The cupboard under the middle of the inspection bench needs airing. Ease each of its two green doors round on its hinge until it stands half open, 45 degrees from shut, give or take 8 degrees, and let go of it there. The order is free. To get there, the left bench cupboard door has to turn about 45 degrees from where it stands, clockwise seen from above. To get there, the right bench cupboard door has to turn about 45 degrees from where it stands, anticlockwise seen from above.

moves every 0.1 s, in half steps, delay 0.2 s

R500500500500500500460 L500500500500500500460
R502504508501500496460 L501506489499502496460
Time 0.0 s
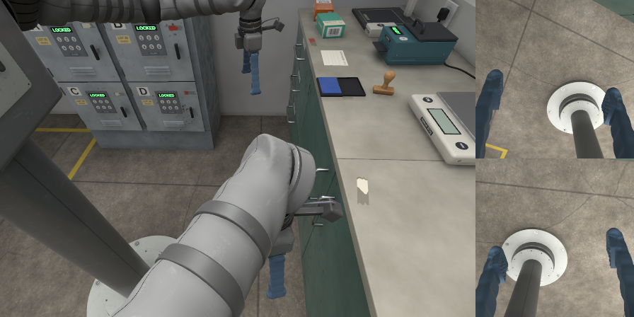C548 R506624297500600500519500402124e459543230 L503614440500600500519500402124e426561468

R503512522503500489460 L506516474500506490460
R510524539505498480500 L512530450499512480500
R516536558507498469460 L522542424499516471460
R526546570507498463460 L532554405497520464461
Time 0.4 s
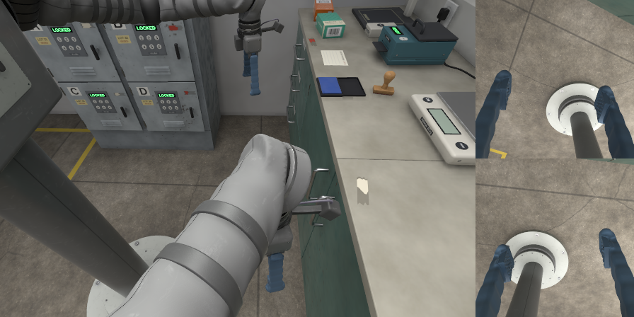C548 R506625299503600501519500402096e459544230 L504616438503600500518499402092e425562468

R533552582508498457500 L541562391496522460500
R540556587510498456500 L547566383495524456500
R547558589509498454500 L555566381495524456500
R553558588511498454500 L561568380497524455500
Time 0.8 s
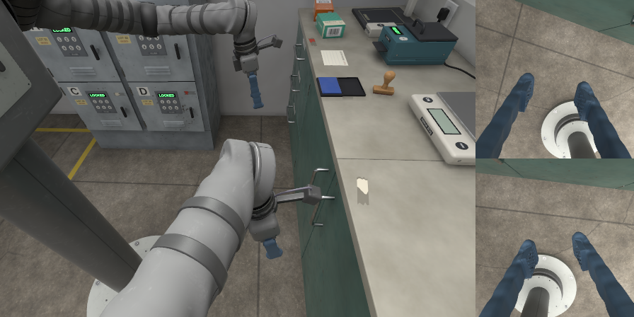C548 R510632309522597504520500402045e459550233 L509624423521598498507496400046e423570466

R559558586511498454500 L566568383497524455500
R564558583511498454500 L568568384497524455500
R567558580509496454500 L573570387497524455500
R573560577509496454500 L578570392497524455500
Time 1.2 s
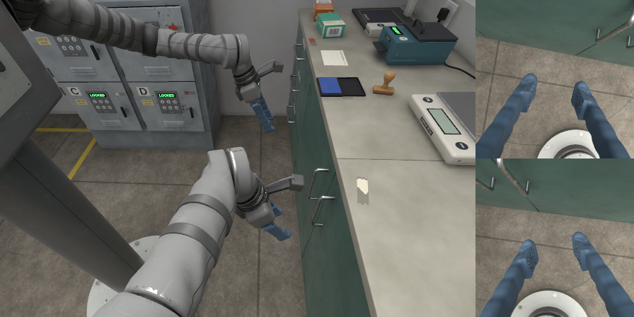C548 R518642323544589510521500402045e460561241 L519635405542590492493495400045e423583458

R576560574509496454500e485574574 L581570395497524455500
R581562568511498454500e483572581 L584570401497524455500
R586562565510498456500e481568589 L586572406496524458500
R586560555508498465500e484556595 L585570419498518466500
